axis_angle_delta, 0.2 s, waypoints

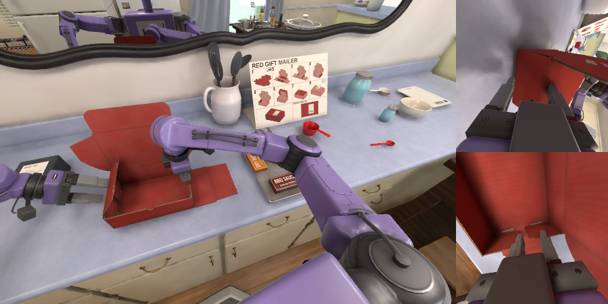R 506 -49 81, 19 -2 -98, 97 -11 20, 34. L 543 203 80, -9 -81 -58, -7 -58 81, 70. Base. Camera 121 -32 553, 63 -29 -72, -42 -91 0

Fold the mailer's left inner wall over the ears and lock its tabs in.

right position: -0.1 0.1 -1.1; rotation: 0.29 0.94 -0.19 1.0; gripper: 3.7
left position: -0.2 -2.4 0.5; rotation: 0.98 -0.10 -0.16 3.2; gripper: 7.0
base: 0.0 0.0 0.0
